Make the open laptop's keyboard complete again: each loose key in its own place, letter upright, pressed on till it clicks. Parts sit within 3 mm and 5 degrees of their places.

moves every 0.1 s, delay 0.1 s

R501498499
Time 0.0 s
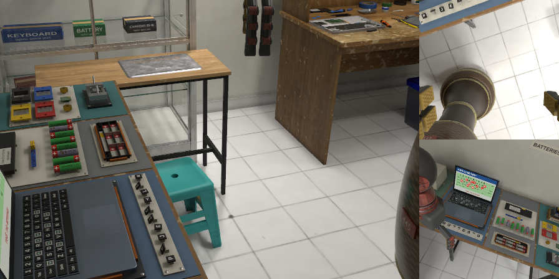C528 R519566476500600500495500600132e596436440

B503498502
B510491509
B519483517
B527477523
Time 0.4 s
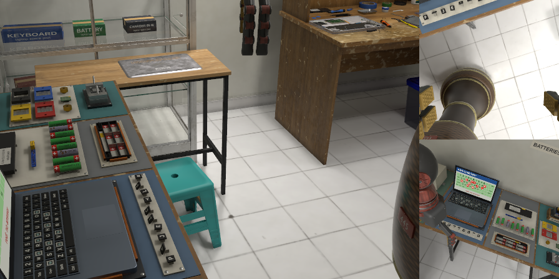C528 R514566475500600501492499600132e591436443

R498501504 B532473527
B534472528
B531474526
B525480521
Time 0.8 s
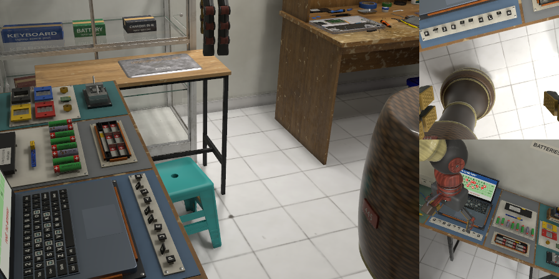C528 R494567477500600500484500599132e576436449

B516487514
hold
hold
hold
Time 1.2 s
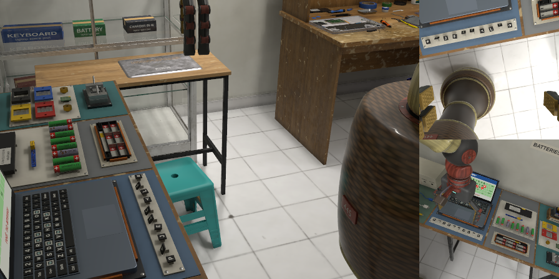C528 R490566476500600500482500598132e572435450

hold
hold
R496505502500496500460
R495511502500491500460
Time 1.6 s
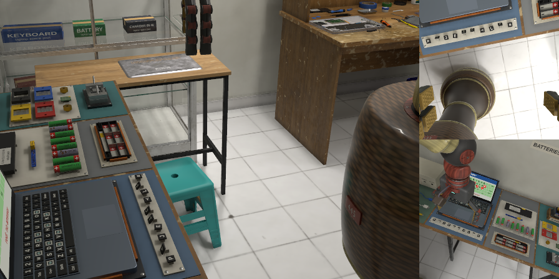C528 R489567477500600500480500598132e570436451

R491523504500484500460
R484535507500477501500
R477546510500469501500
R473554511500464501460
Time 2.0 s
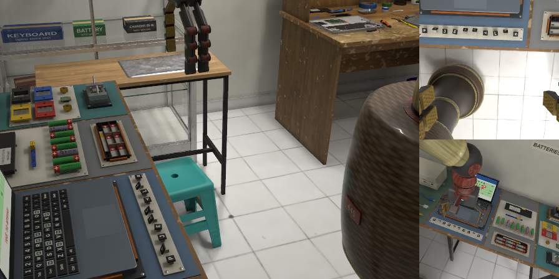C528 R483581480501600500449501586125e557444456

R471561512500460501460
R471564513500458502460
R471564512500457502460
R473563511500458502460
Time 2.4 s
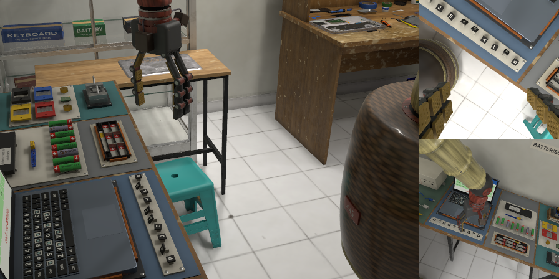C528 R469609485501600499409502541090e536462463

R475559510501461502460
R478554509501464502460
R482546507500469502460
R487538505500475502460
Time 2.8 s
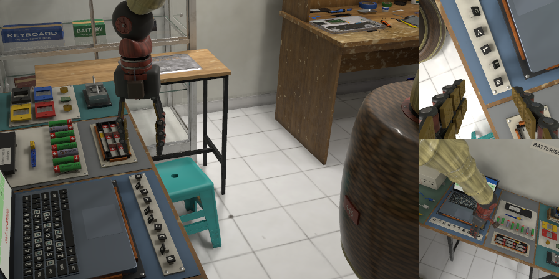C528 R459633489501600499401501489053e521482469

R491529503501481502467
R495520501501486501500
R498511500500491501500
R500505500500496501500
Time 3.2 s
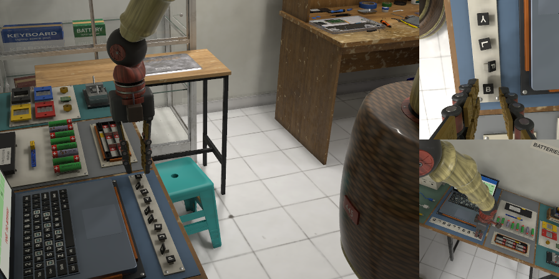C528 R456643490501600499405500467020e517491470

hold
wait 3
R501498499
R501497498
R502496498
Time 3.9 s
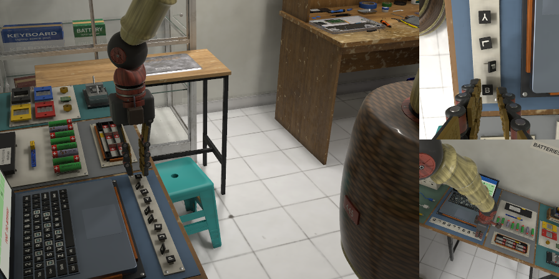C528 R456644491500600499406500467020e517491470

hold
hold
hold
R501501499
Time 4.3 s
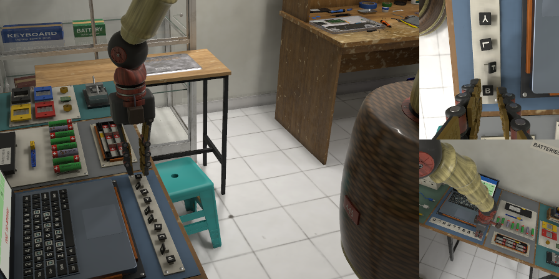C528 R457643490500600499406500467020e517490470

R502503499501500501500
R503505499
R503505499
R501504499
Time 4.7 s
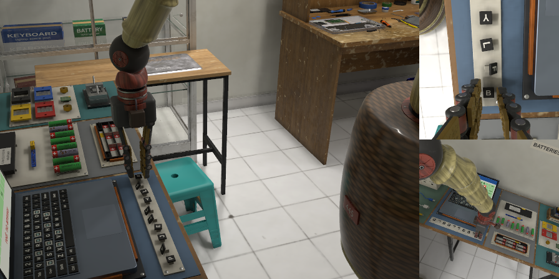C528 R457646490500600500406500467020e516492470

R501502499
R501500499
hold
R501498499500500500489
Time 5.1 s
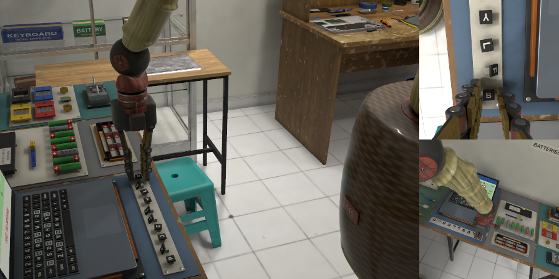C528 R457647490500600500406500467020e516493470

hold
hold
R501498500
hold
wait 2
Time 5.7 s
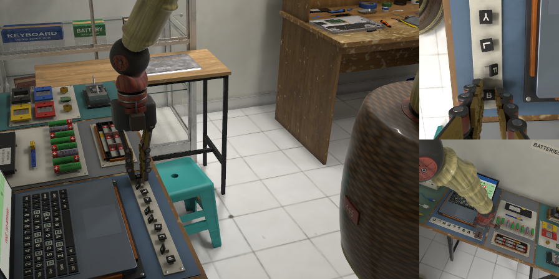C528 R457647490500600500406500467015e516493470

hold
R501498499500500500494
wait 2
R498492495
R494487488500502501500
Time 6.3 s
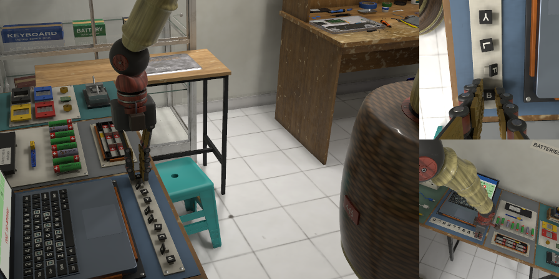C528 R457646490500600500406500467015e516492470

R486484474501508500500
R479485460500517500500
R470486448500531500500
R466490443499543500500
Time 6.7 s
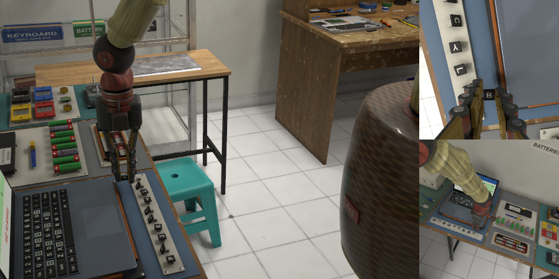C528 R447641474499600501400499492015e513490460

R466493443499549500500
R467495445499551500500
R470498449499552501500
R473500453500551501500
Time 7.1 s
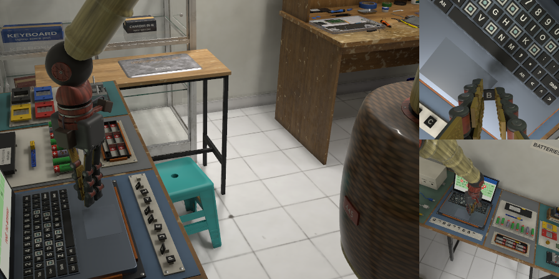C528 R432639451500600501421500562015e508496446

R479502462500544501500
R484504471499535501500
R491505483499523501500
R496504493499513501500
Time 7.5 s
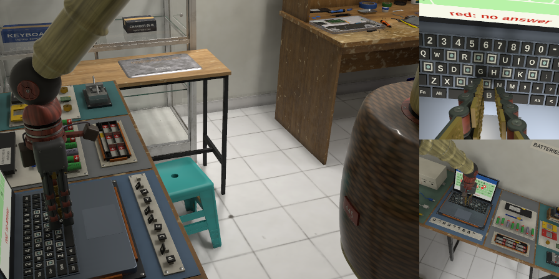C528 R425641438500600501463499593015e505502438

R499501499499506501500
hold
hold
hold
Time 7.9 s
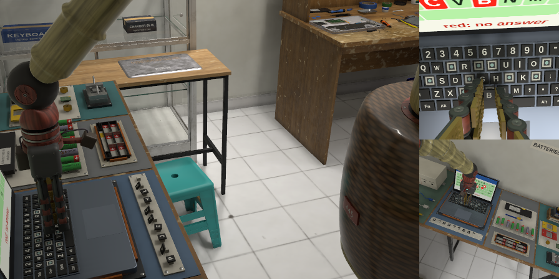C528 R424642437499600500468500595015e504503438

hold
hold
hold
R502498501
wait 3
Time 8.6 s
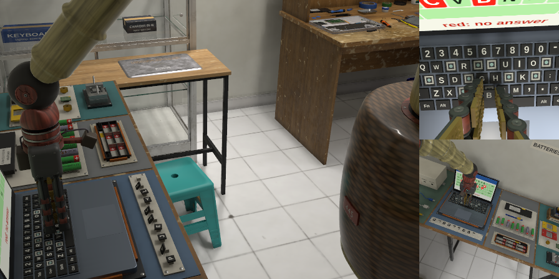C528 R425642437499600500467500595015e504503438

R500500500
R500503500501500500500
R501503500
R502502500
hold
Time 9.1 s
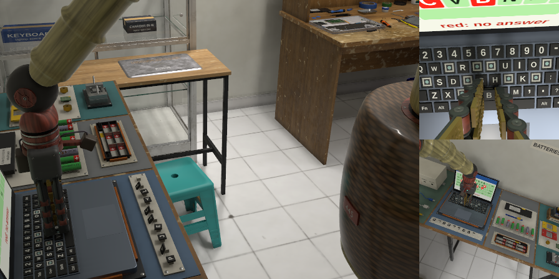C528 R424644437499600501468499595015e504504438

R502499500500500500510
hold
hold
hold
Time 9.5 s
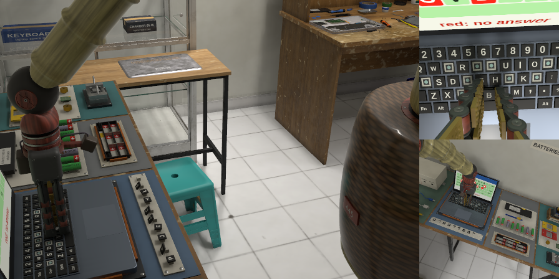C528 R424644437499600501468499595015e504504438

hold
hold
R501498501500500500493
hold
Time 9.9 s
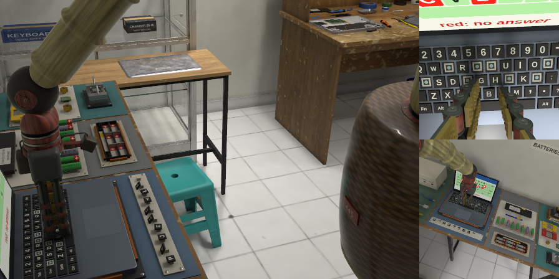C528 R424644437500600501468499595025e504504438

hold
hold
hold
hold
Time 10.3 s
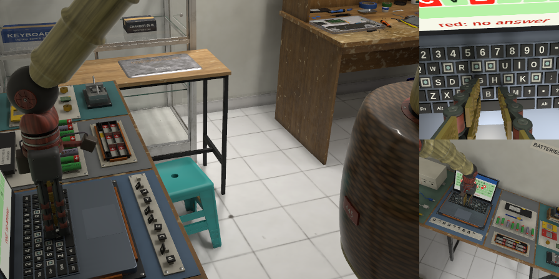C528 R424644438500600501468499595018e504505438

hold
hold
R501497500
R501496500500500500483
hold
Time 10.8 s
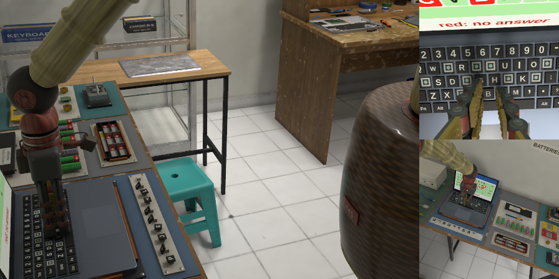C528 R424644438500600501468499595017e504504438

hold
hold
R501498500
hold
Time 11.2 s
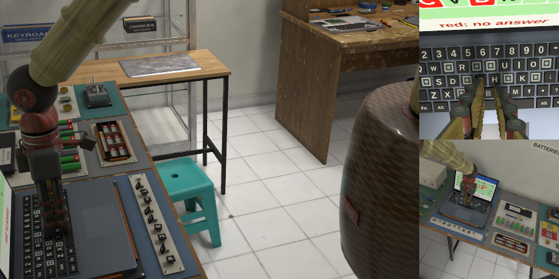C528 R424643438500600501468499595007e504504438

hold
hold
hold
hold
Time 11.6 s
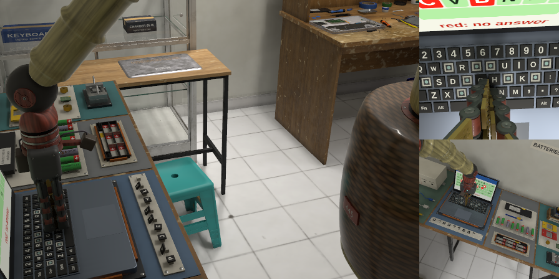C528 R424643438500600501468499595000e504504438

R501499500
R501500500
R502502500
R502504500
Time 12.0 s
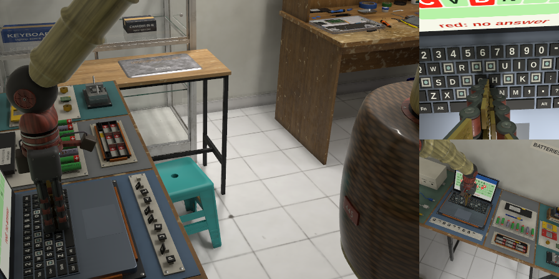C528 R424644438500600501468499595000e504505438

R503506500
R503507500
R504509500
R504509500
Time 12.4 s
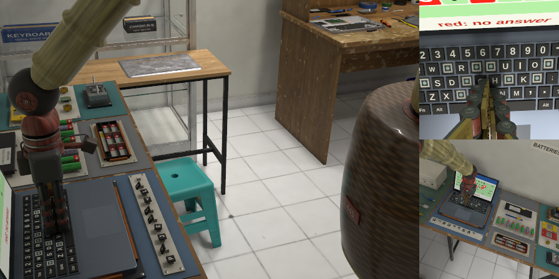C528 R424645438499600501468499595000e503506438

hold
hold
R503501500500500500519
R502494501
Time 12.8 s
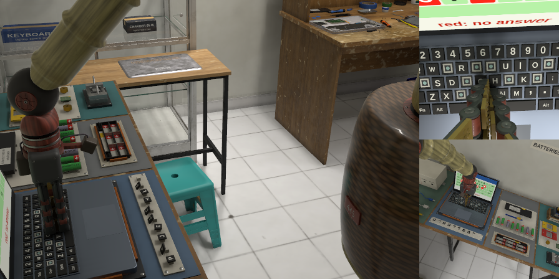C528 R424645438500600501468499595000e503506438

R506488506
R512483514
R524483530
R534486544
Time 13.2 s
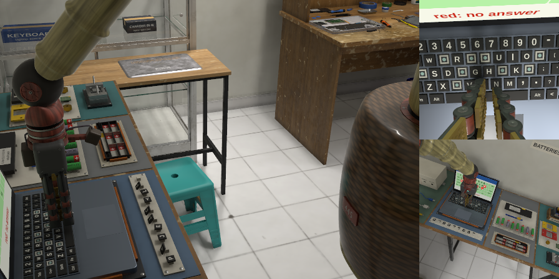C528 R427641442499600501467499595012e505501440

R541491554499501500500
R543495558
R543499556500502499500
R539503551
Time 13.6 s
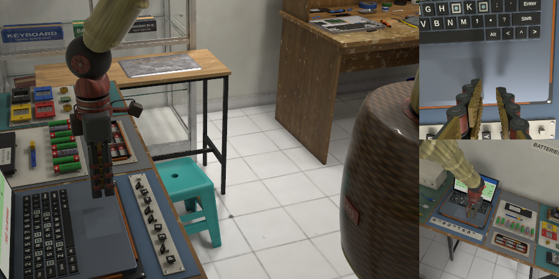C528 R447638468499600499469500595019e514488456

R532507540
R523509529501501500500
R513508516
R507507506
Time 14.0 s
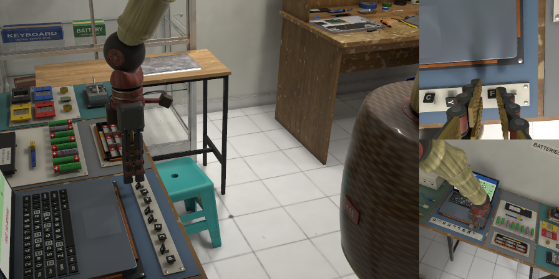C528 R457642481499600500471500596019e517487464

hold
hold
hold
hold
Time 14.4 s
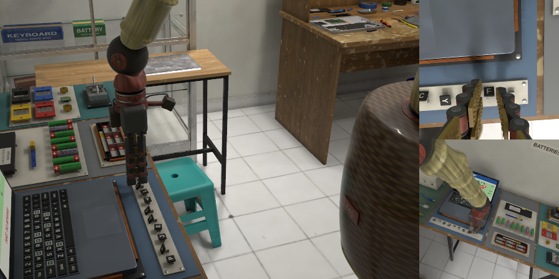C528 R457643482499600500470500596019e517489465

hold
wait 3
R501498498
hold
hold
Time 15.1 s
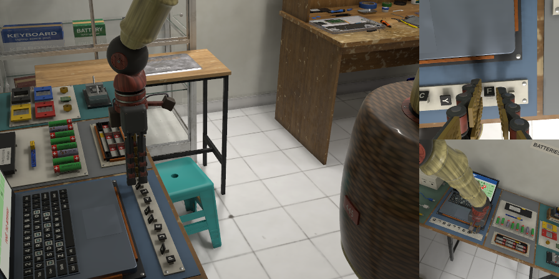C528 R457643481499600500471500596019e517489465

hold
R501502500
R501506500500499500500
R501507500
R500505500
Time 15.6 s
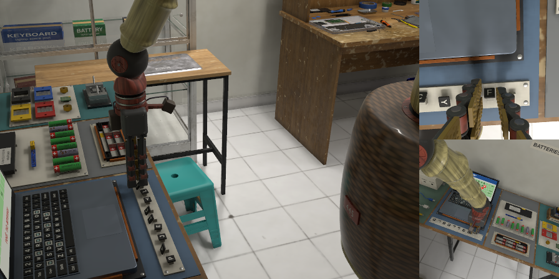C528 R457646482500600500470500595019e516491465

hold
hold
R502498499500499500490
hold
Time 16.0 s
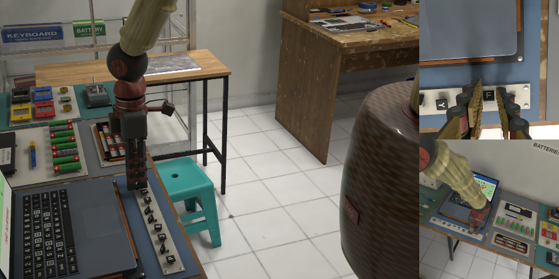C528 R457647482500600500469500595019e516491465

hold
hold
hold
hold
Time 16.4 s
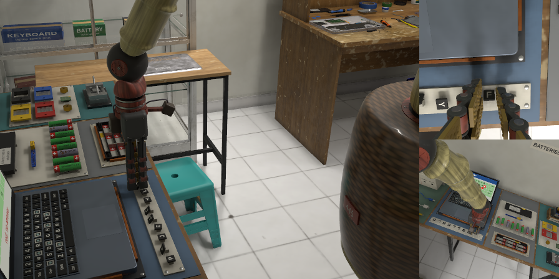C528 R457647482500600500469500595015e516491465

hold
hold
R501498499500500500494
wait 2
R496490496500500500504
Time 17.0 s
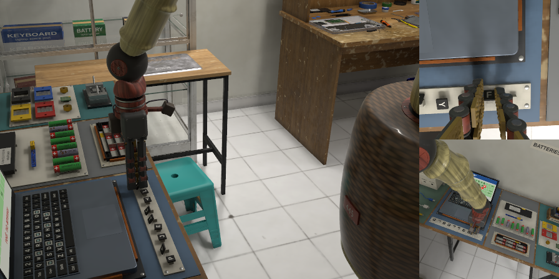C528 R457647482500600500469500595014e516491465

R488483491
R473481482
R463486474
R459494472501499500500
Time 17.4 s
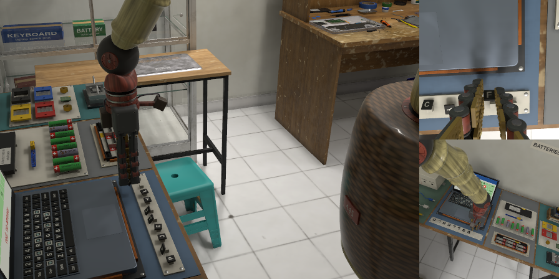C528 R449641476500600500469500595014e513491460

R464501476
R478506484
R491505493
R500503498
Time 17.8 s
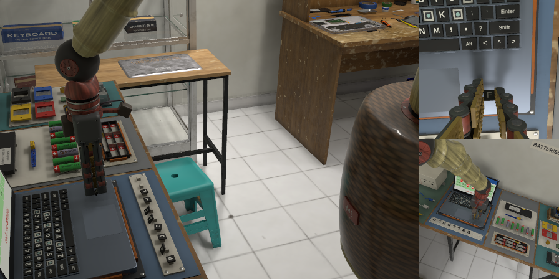C528 R436643468501600501468499595014e509498455

R504503501
R504504501
R504505500500499500500
R503505500
